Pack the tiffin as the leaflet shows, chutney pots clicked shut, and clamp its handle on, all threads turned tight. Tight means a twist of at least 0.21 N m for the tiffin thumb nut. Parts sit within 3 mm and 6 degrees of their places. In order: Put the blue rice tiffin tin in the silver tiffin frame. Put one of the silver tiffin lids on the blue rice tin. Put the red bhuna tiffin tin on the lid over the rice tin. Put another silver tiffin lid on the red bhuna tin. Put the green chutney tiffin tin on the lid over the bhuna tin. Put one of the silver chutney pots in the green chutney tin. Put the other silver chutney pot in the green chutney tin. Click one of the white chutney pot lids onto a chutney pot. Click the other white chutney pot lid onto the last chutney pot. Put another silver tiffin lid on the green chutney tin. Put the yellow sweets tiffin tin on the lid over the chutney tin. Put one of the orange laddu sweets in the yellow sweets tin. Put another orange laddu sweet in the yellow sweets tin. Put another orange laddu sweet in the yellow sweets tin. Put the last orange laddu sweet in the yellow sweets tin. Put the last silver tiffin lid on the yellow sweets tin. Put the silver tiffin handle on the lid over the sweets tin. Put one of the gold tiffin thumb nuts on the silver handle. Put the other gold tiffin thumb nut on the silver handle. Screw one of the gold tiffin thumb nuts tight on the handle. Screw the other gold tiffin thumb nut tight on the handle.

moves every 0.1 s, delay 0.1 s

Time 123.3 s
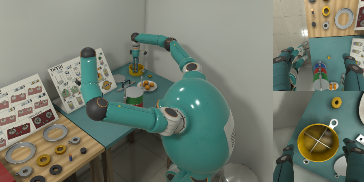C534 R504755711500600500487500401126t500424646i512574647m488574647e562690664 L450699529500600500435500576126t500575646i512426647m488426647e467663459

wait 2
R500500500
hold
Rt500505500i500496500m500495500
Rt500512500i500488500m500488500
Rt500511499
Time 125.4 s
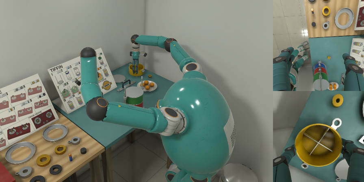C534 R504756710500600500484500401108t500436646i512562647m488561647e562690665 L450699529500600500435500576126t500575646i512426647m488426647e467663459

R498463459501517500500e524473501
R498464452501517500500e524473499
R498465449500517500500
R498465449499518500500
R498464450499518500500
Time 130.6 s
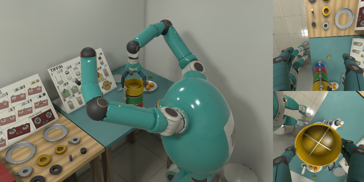C534 R501715584501600498401501512108t500436646i512562647m488561647e547652642 L450699529500600500435500576126t500575646i512426647m488426647e467663459

hold
R500501500
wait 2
Rt500512502i500491501m500491501
R500498500t500501500i500500501m500500501
R500493500t500499500i500501500m500501500
R500488500t500497500i500502500m500502500
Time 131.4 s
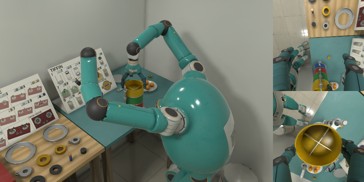C534 R501716584501600498401501512110t500436646i512563647m488563647e547653643 L450699529500600500435500576126t500575646i512426647m488426647e467663459

R500482500t500496500i500503500m500503500
R500477499501500500500t500493500i500508500m500508500e504489494
R500474499502500500500t500492500i500509500m500509500
R500475500502500500500
R500484500
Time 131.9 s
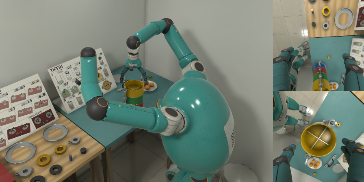C534 R501706583500600499401500512126t500427646i512572647m488571647e549648640 L450699529500600500435500576126t500575646i512426647m488426647e467662459

R500492500
hold
R499499500
hold
R500500500
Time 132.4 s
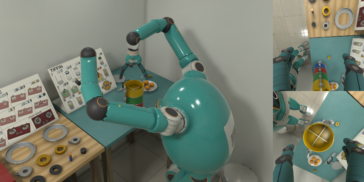C534 R501701584500600500401500512126t500424646i512574647m488574647e549647639 L450699529500600500435500576126t500575646i512426647m488426647e467663459

hold
hold
R501500514500488500500t500509500i500491500m500492500
R502499529500475500500t500512500i500488500m500488500
R503500538500469500500t500510499i500489500m500489500e517514521
R503500540500468500500t500508498i500490499m500490499e519514520
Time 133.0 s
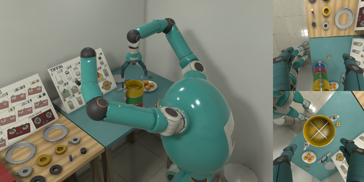C534 R502701592500600500401500488113t500434647i512564647m488564647e552650644 L450699529500600500435500576126t500575646i512426647m488426647e467663459

R503500541500466499500t500506499i500489499m500489499e520515520
R502500540500466499500t500506500i500489500m500489500
R503500539500466500500t500507500i500488500m500488500
R503502539500466500500t500508500i500487500m500487500
R504504537500466500500t500508500i500488500m500488500
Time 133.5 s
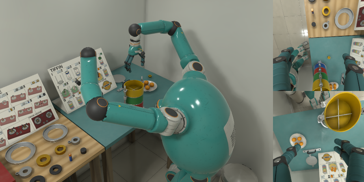C534 R504701614500600500428500430086t500444646i512548647m488548647e562658654 L450699529500600500435500576126t500575646i512426647m488426647e467663459

R505507534501466499500t500508500i500488500m500488500
R506511531501466499500t500509500i500488500m500488500e517510509
R507515529500466500500t500509500i500488500m500488500e520510509
R509519526500466500500t500509500i500495500m500495500e518513509
R510522523500465500500t500511500i500496500m500496500e518513508
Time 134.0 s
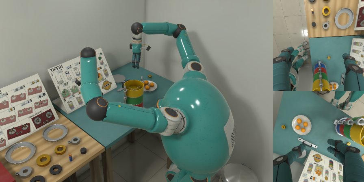C534 R507707632500600500485500401056t500457646i512530647m488530647e572665660 L450699529500600500435500576126t500575646i512426647m488426647e467663459

R511526520500466500500t500512500i500498500m500498500e519510506
R512529517500466500500t500501500
R513532514500466499500t500507498i500492498m500492498
R513535513500466499500t500502500i500499500m500499500
R513536512499466500500t500510498i500495499m500495499
